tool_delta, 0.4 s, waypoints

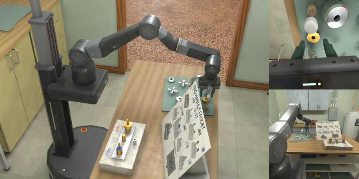R 390 1114 1411, 2 98 20, -100 0 8, 49. Base. Camera 1171, 0 61 79, 100 0 0

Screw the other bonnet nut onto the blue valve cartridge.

R507499532501499502500 B500500500
